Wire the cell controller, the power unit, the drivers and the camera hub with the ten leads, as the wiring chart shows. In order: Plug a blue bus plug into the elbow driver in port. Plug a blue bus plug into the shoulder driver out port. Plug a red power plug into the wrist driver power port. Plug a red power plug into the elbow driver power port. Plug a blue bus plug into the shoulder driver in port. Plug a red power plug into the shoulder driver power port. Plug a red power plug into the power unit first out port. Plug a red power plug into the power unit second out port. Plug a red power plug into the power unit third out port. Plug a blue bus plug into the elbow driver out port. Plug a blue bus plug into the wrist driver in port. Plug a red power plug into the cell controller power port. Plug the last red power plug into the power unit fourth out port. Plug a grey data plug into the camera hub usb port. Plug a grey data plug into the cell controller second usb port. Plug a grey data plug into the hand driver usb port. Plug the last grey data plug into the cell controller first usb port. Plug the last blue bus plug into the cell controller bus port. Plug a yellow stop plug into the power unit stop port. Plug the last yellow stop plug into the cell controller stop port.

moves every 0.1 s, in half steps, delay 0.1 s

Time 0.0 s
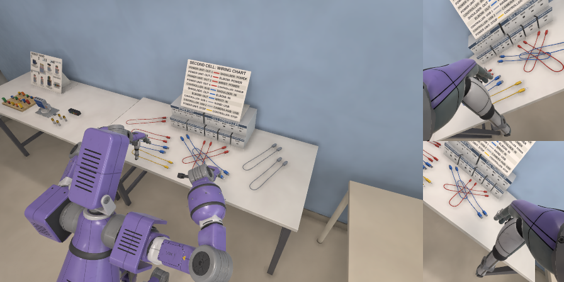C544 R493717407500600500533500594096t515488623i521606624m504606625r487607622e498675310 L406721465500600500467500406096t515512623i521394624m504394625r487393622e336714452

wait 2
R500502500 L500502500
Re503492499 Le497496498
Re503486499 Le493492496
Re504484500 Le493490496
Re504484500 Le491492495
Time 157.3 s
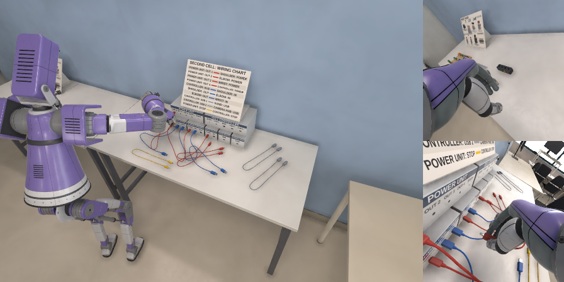C544 R429748548507599509590497457008t515536624i524559625m507559625r490543556e427692486 L243731572507599507555502416025t515473624i524433625m507433625r490460566e196696499

hold
Rt503520492m499489495
hold
hold
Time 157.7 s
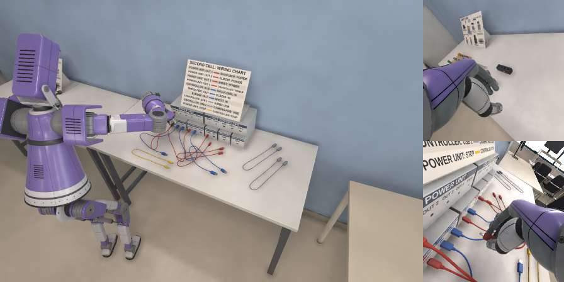C544 R429748548507599509590497457007t515536624i524559625m506559625r490543556e427692485 L243731572507600507555502416025t515473624i524433625m507433625r490460566e196696499

R500494504
R501488514
R503484534
R505486547
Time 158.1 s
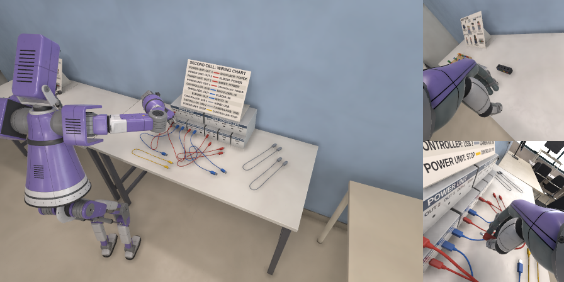C544 R429746551507599509590497457007t515536624i524559625m506559625r490543556e426692488 L243731572507600507555502416025t515473624i524433625m507433625r490460566e196696499

R504502540
R504518525
R503518511
R501506503502500501500
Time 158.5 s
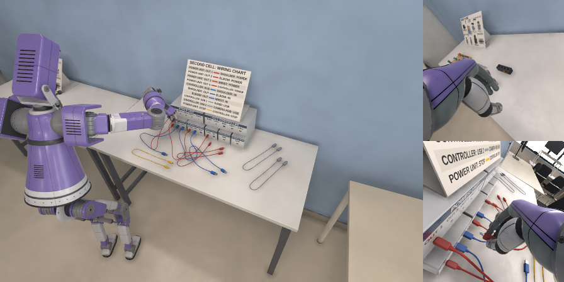C544 R430748558507599509590498457007t515536624i524559625m506559625r490543556e423693493 L243731572507600507555502416025t515473624i524433625m507433625r490460566e196696499

hold
hold
R513502524500498500500
R525502548501498503500
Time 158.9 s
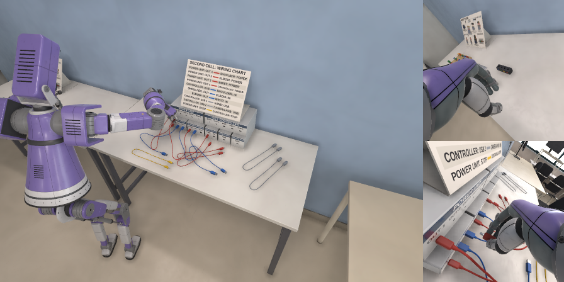C544 R430748558506599509590498457007t515536624i524559625m506559625r490543556e423693494 L243731572507600507555502416025t515473624i524433625m507433625r490460566e196696499

R524500549501498503500
R519500542502498501500
R517500531
R512500523
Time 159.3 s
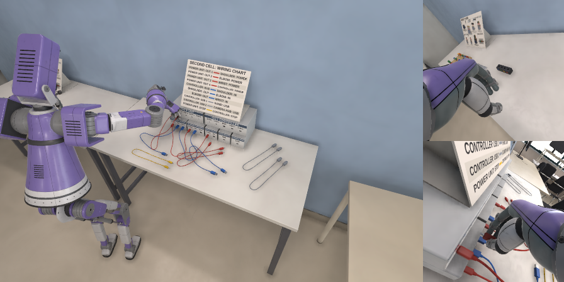C544 R435748568505599510591500458007t515536624i524559625m506559625r490543556e418693500 L243731572507600507555502416025t515473624i524433625m507433625r490460566e196696499

R509500520
R507498516
R504498509
hold
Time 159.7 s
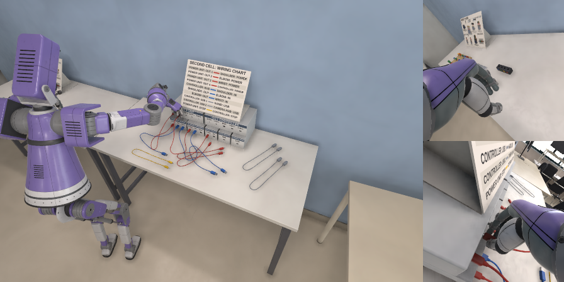C544 R437748572505599510591500458007t515536624i524559625m506559625r490543556e416693503 L243731572507600507555502416025t515473624i524433625m507433625r490460566e196696499

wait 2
Rt505528487i497487494m499486493
R502500504t505530486i497486494m499485492
R502500508t505531486i497485494m499484492
R504500512
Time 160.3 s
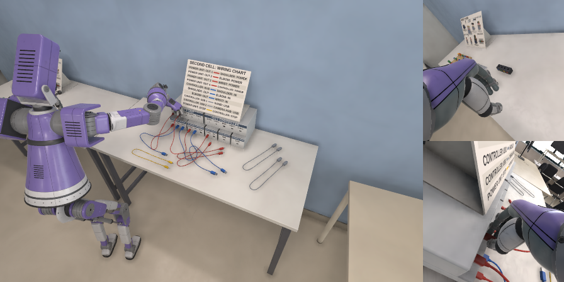C544 R437748572505599510591500458007t514537624i523558625m506559625r490543556e416693504 L243731572507600507555502416025t515473624i524433625m507433625r490460566e196696499

R503500514
R502498515
R501498517
R500500516
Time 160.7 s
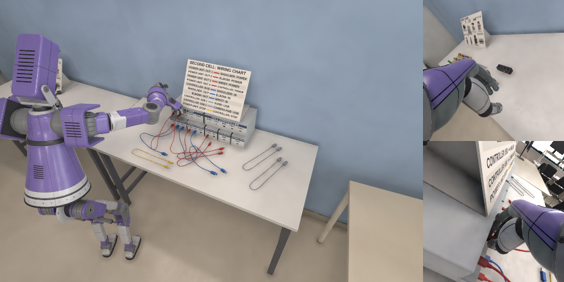C544 R438748574505599509591500458007t513537624i523559625m505559625r490543556e414693505 L243731572507600507555503416025t515473624i524433625m507433625r490460566e196696499

R496500514
R496500514
R496500514t507530486i497483493
R494500515
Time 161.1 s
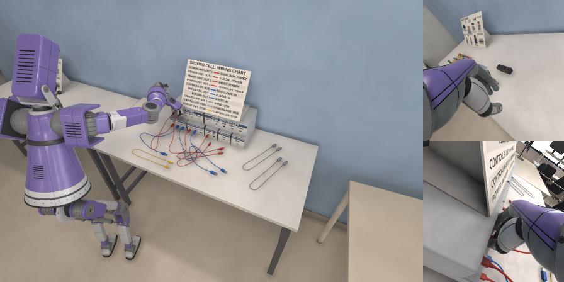C544 R437748574505599509590499457007t513537624i523559625m505559625r490543556e414693506 L243731571507599507555503416025t515473624i524433625m507433625r490460566e196696499

hold
hold
R498500503
R500502496e514494488
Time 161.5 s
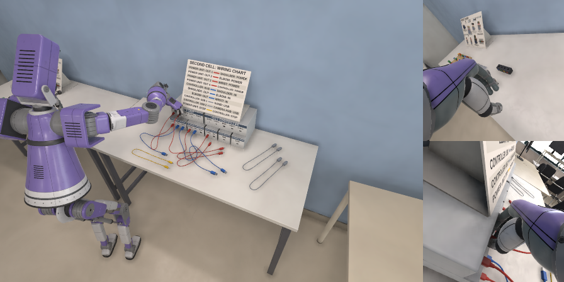C544 R437748574505599509591499457007t514537624i522559625m505559625r490543556e414693506 L243731572507600507555503416025t515473624i524433625m507433625r490460566e196696499

R501502491
R500500493
R500502493
hold
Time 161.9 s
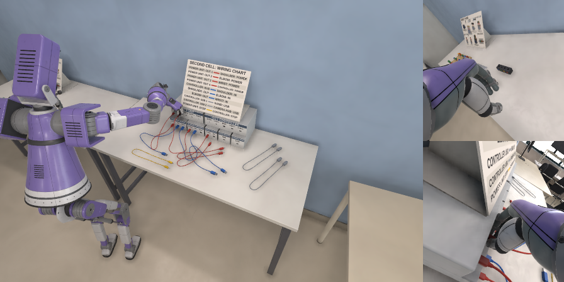C544 R437748574505599511591500458007t516537624i523559625m506558625r490543556e416692504 L243731572507600507555502417025t515473624i524433625m507433625r490460566e196696499

hold
R500500500500500500500
hold
hold
hold
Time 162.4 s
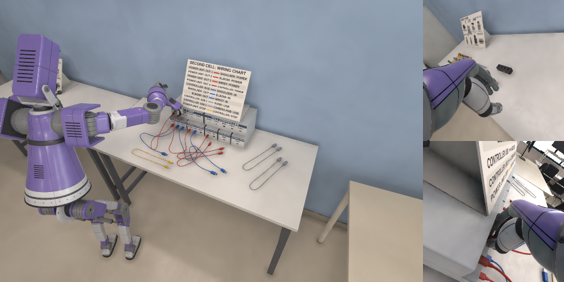C544 R437748574505599511591500459007t515537624i523559625m505558625r490543556e416693504 L243731572507600507555502416025t515473624i524433625m507433625r490460566e196696499

R500500500500500500500
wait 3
Rt504528486i498484493
Rt502514495i499492497m500493497 Lt500498500m500501500
Rt500499500i499500500m500500501 Lt501493499i500503500m500503499r500500498
Ri499501500m500501500 Lt500498500i500501500m500501500r500500499
Rt500499500i500502500m500502500 Lt500494498i500503499m500503499r500500499
Rt500499500i500502500m500502499 Lt499503500i500499500m500499500r500500501
Rt500497500i500503500m500503500 Lt500503501i500500501m500499501
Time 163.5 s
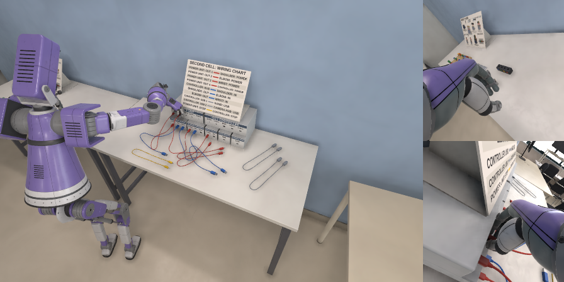C544 R437748574505599511591500459012t515534624i523562625m506561625r490543556e416693504 L243731572507600507555502416017t515468623i524435625m506436624r490460565e196696499

Rt500492500i500506500m500507500r500498504 Li500499501
Rt500493500i501504500m500506500r500497506
Ri501503500m501503500r500497507
Rr500499506
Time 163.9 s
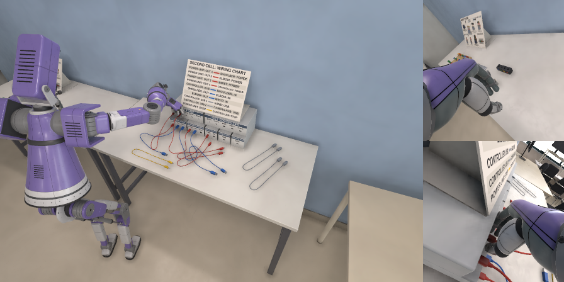C544 R437748574505599511591500459024t515527624i523566625m506567625r490540561e416693504 L243731572507600507555502416023t515472625i524434626m507434626r490460566e196696499

R497490489498498499500r500500504
R496472472497494501500r500501503 L500498500501500498500
R501456456499484502500
R508446444500472500500 L501500498
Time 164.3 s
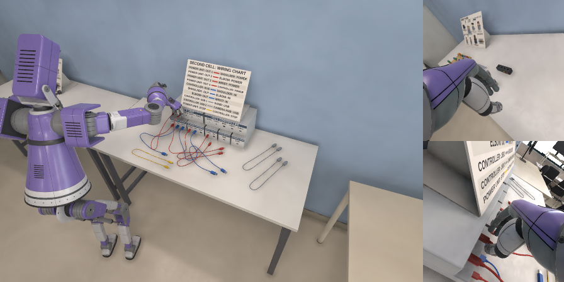C544 R437743568504599510593500464025t515527624i524567625m507566625r490540565e421690498 L243731572507599508555502416023t515472625i524434626m507434626r490460566e196696499

R513446440500464500500
R515448439497462501500 L500502500
R515454444497462501500
R511460446499462502500
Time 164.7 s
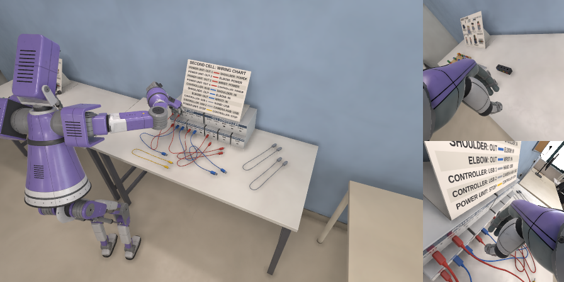C544 R440732556502599511600499490025t515527624i524567625m507566625r490541566e432683480 L243731572508599508555502416023t515472625i524434626m507434626r490460566e196696498

R499468455500462500500
R483476466500462500500
R463484480497462501500
R442492491497462501500
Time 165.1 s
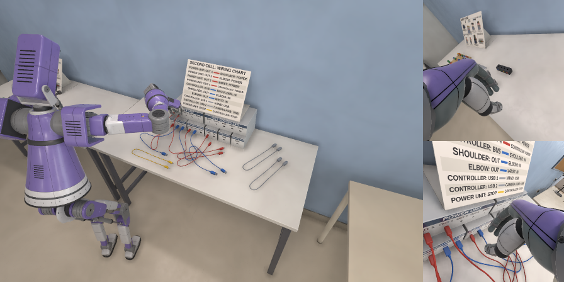C544 R436726548500599510598499518025t515527624i524567625m507566625r490541566e435677467 L243731572507599508555502416023t515472625i524434626m507434626r490460566e196696498

R424502503500462500500
R411508512500464500500
R402512521500464500500
R398514527500464500500e491518543
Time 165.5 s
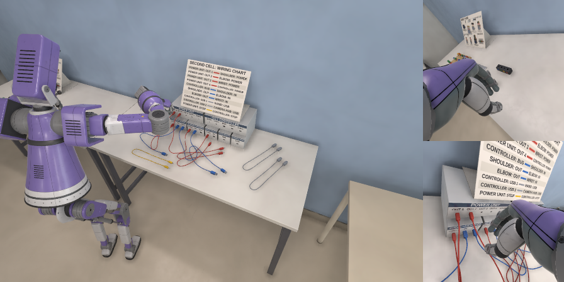C544 R418727550497599510589498545025t515527624i524567625m507566625r490541566e435679469 L243731572507599508555502417023t515472625i524434626m507434626r490460566e196696499

R404516529500462500500
R414514528500462500500
R435514519499468502500
R457508514499476502500
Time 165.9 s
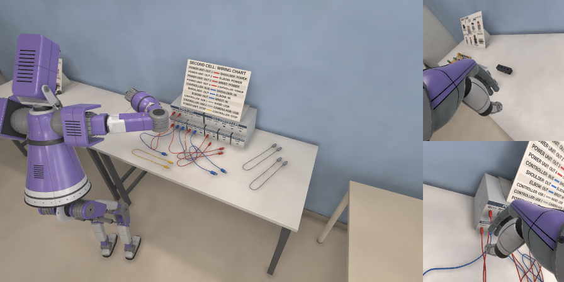C544 R399731556495600508574498567025t515527624i524567625m507566625r490541566e432683477 L243731572507599508555502417023t515472625i524434626m507434626r490460566e196696499

R478504506500484500500
R492502502
hold
R502500501
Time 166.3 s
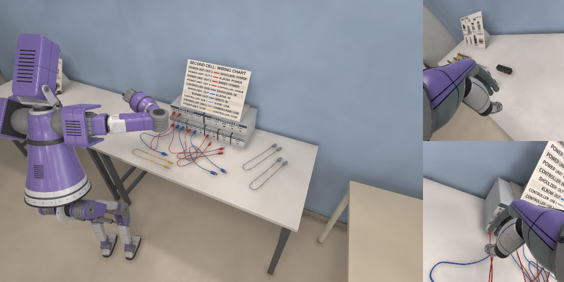C544 R397731557495600508570498572025t515527624i524567625m507566625r490541566e432683478 L243731572507599508555502416023t515472625i524434626m507434626r490460566e196696498

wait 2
B500498499
B500495497
B499493496
B499491495
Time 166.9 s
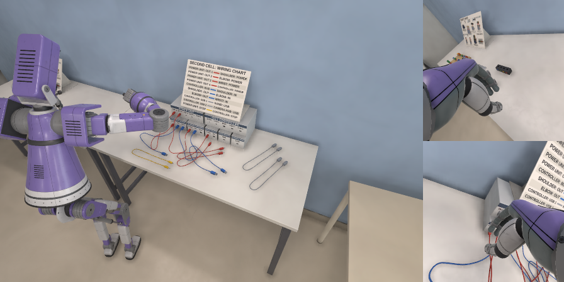C544 R398731556495600508570498571025t515527624i524567625m507566625r490541566e434683477 L245731572508599508555502416023t515472625i524434626m507434626r490460566e198696499

B499489493
B499487492
B499485491
B499483490
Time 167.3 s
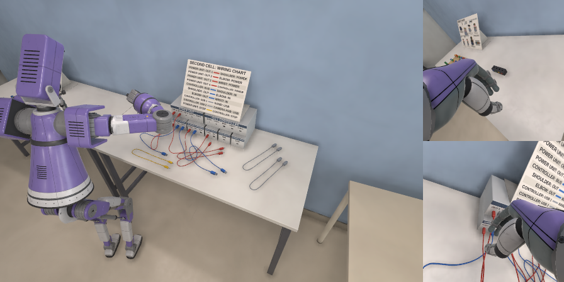C544 R405731553495600508571498570025t515527624i524567625m507566625r490541566e440683473 L252731572508599507553502415023t515472625i524434626m507434626r490460566e204696500

B499481488
B498479487
B498477486
B498476485
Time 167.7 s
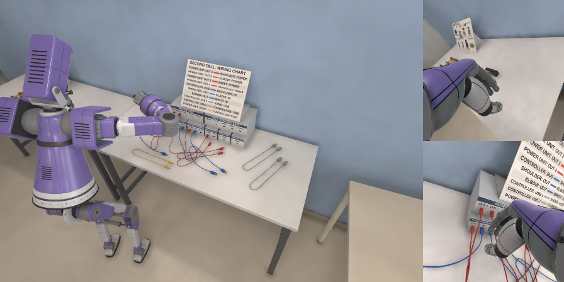C544 R417731548495600508574498567025t515527624i524567625m507566625r490541566e449683466 L265731573508599507550502413023t515472625i524434626m507434626r490460566e215696503

B498474484
B498472483
B497471483
B497469481
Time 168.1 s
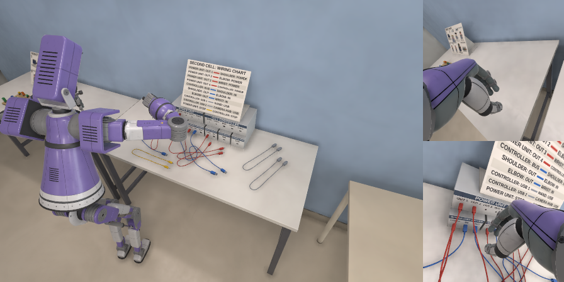C544 R433731541496600508577498564025t515527624i524567625m507566625r490541566e462683457 L282731573508599507545502411023t515472625i524434626m507434626r490460566e229696505

B497467480
B497465479
B497465479
B497464478
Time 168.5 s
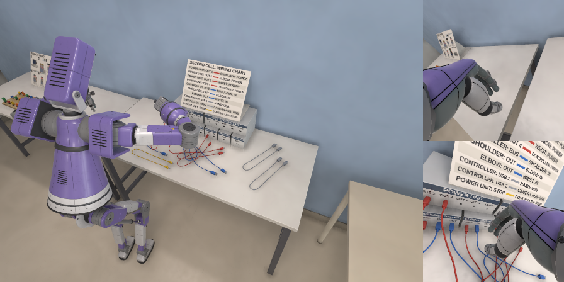C544 R453731530496600509581498559025t515527624i524567625m507566625r490541566e476683445 L304731571509599506540502408023t515472625i524434626m507434626r490460566e247696507

B497464478
B497462477
B497461477
B496461476
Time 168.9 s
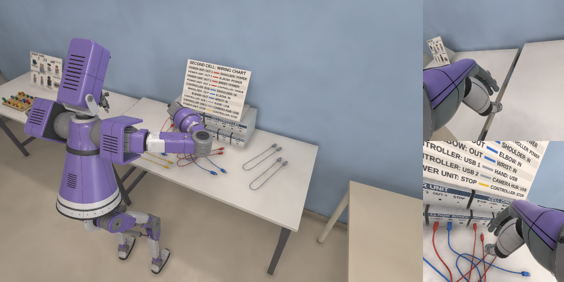C544 R473731517497600509585498553025t515527624i524567625m507566625r490541566e492683430 L328731568509599506534502406023t515472625i524434626m507434626r490460566e267696508

B496460476
B496460475
B496460475
B496459475
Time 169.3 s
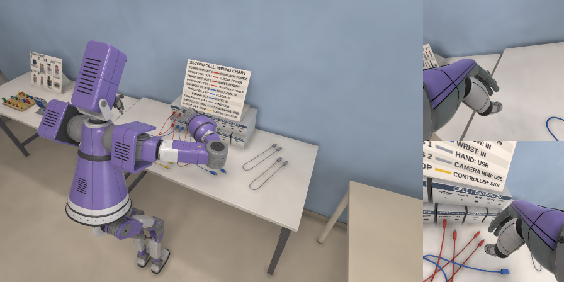C544 R495731501497600509588498547025t515527624i524567625m507566625r490541566e506683413 L353731563509599505527502404023t515472625i524434626m507434626r490460566e289696507

B497458475
B497458475
B496459475
B496458475
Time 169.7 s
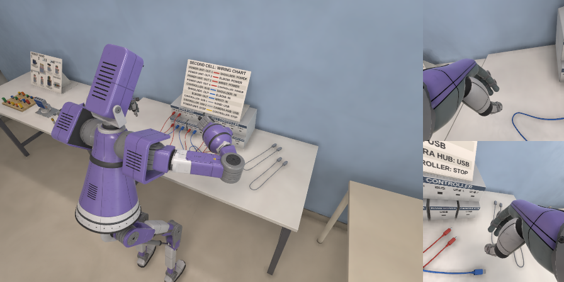C544 R516731484498600509591498540025t515527624i524567625m507566625r490541566e521683395 L379731556510599504520502402023t515472625i524434626m507434626r490460566e311696505

B496459475
B496460476
B496460476
B497461477
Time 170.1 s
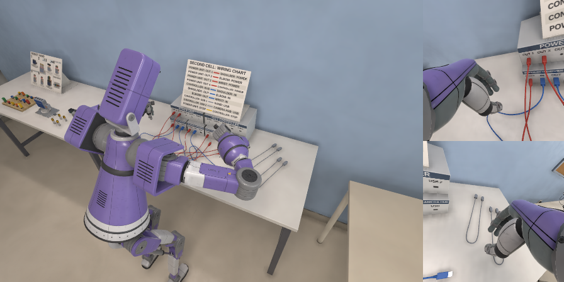C544 R535731465499600509594498533025t515527624i524567625m507566625r490541566e534683376 L404731547510599504512502401023t515472625i524434626m507434626r490460566e332696501

B497462477
B497463477
B497464477
B497465478
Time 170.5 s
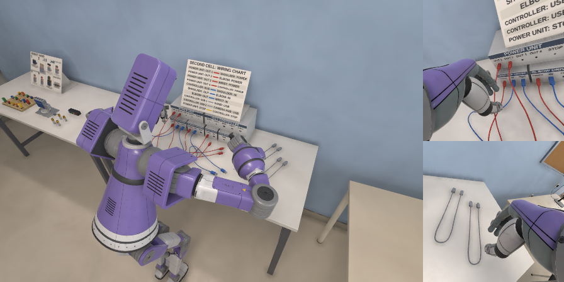C544 R552731446499600510596498527025t515527624i524567625m507566625r490541566e544683358 L427731537510599503505502400023t515472625i524434626m507434626r490460566e352696496

B497466480
B497467481
B497468481
B497471482
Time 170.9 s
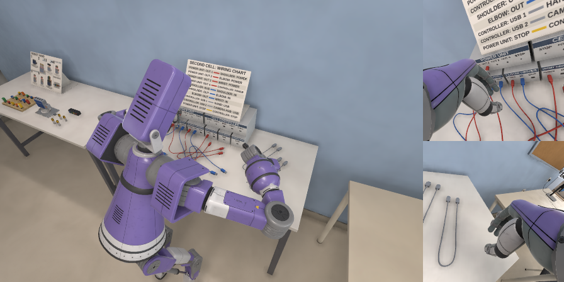C544 R566731428500600510598498521025t515527624i524567625m507566625r490541566e552683341 L446731526510599502499502400023t515472625i524434626m507434626r490460566e368696491

B498472483
B498474484
L500500500498500499500 B498475485
B498477486
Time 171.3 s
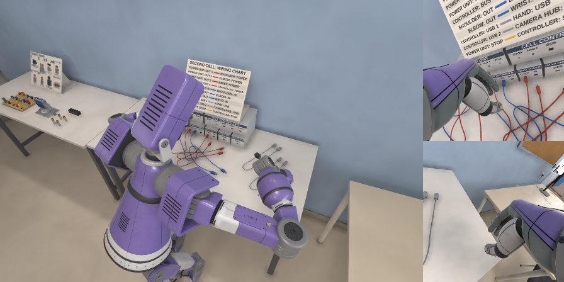C544 R576731413500600510599498516025t515527624i524567625m507566625r490541566e558683327 L462731517511599502494502400023t515472625i524434626m507434626r490460566e382696486

B498479487
B498481488
B499482489
B499484491
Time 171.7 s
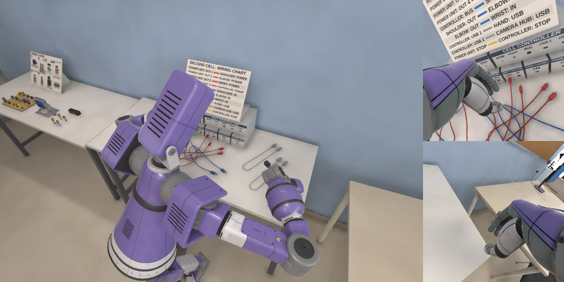C544 R583731402501600510599498512025t515527624i524567625m507566625r490541566e562683317 L473731510511599501491502400023t515472625i524434626m507434626r490460566e391696482

B499486492
L499500502 B499488493
B499491494
B500493495
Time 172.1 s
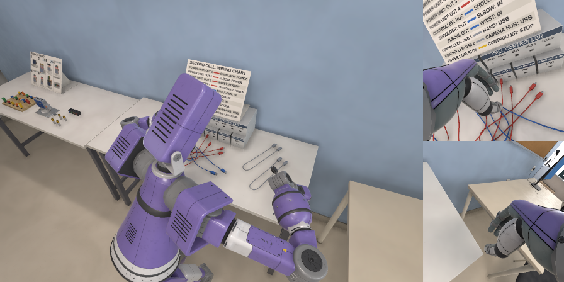C544 R587731394501600510599498510025t515527624i524567625m507566625r490541566e564683310 L480731505511599500488502401023t515472625i524434626m507434626r490460566e397696479

B500495497
hold
hold
hold
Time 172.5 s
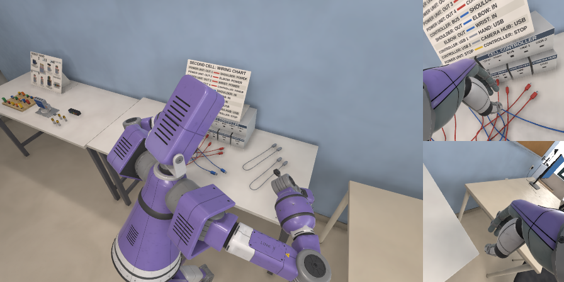C544 R589731392501600510600498509025t515527624i524567625m507566625r490541566e565683309 L482731503511599500488502401023t515472625i524434626m507434626r490460566e398696478

hold
hold
hold
L501504503500488500500
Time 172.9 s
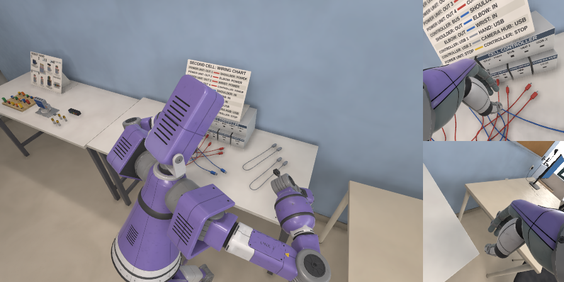C544 R589731392501600509600498509025t515527624i524567625m507566625r490541566e565683309 L482731503511599500488502401023t515472625i524434626m507434626r490460566e398696478

L501508505500476500500
L502514508500470500500
L502516513500466500500
L502522515500464500500
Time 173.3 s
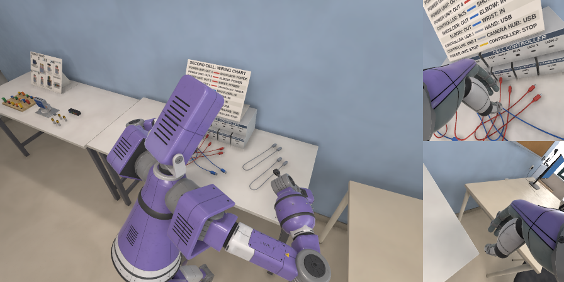C544 R589731392501600509600498509025t515527624i524567625m507566625r490541566e565683309 L482733505511599502505502400023t515472625i524434626m507434626r490460566e404701478

L501526517502462501500
L502530520502464501500
L503534523500464500500
L502538524500464500500
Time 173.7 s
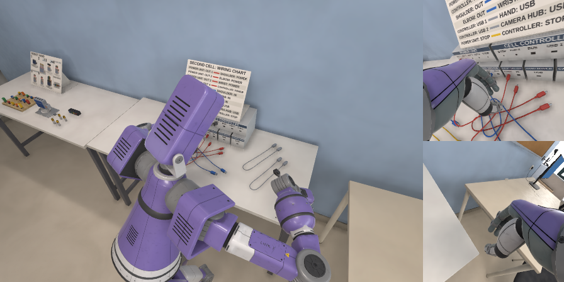C544 R589731392501600509600498509025t515527624i524567625m507566625r490541566e565683309 L482739509510599505531502405023t515472625i524434626m507434626r490460566e412707478

L504538525500464500500
L505538524502464501500
L505542524502462501500e543516495
L505542524500464500500
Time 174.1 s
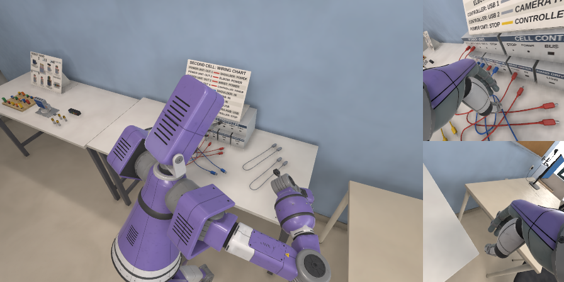C544 R589731392501600509600498509025t515527624i524567625m507566625r490541566e565683309 L483747514508599507556502417023t515472625i524434626m507434626r490460566e421712476

L503538523500464500500
L502540520500464500500
L501538517502464501500
L502538515502464501500e543506495
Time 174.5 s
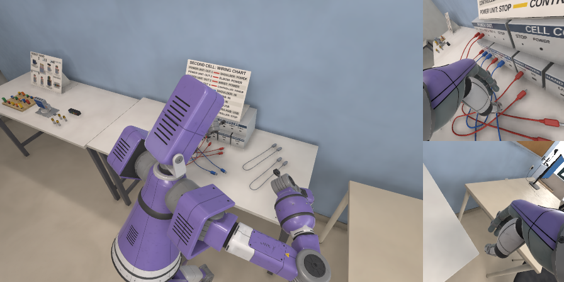C544 R589731392501600509600498509025t515527624i524567625m507566625r490541566e565683309 L483756519506599509576501435023t515472625i524434626m507434626r490460566e430715474

L502534513502466501500e539500497
L501532510500472500500e533502496
L501528505501480498500e526504492
L501516503501490498500e513504494
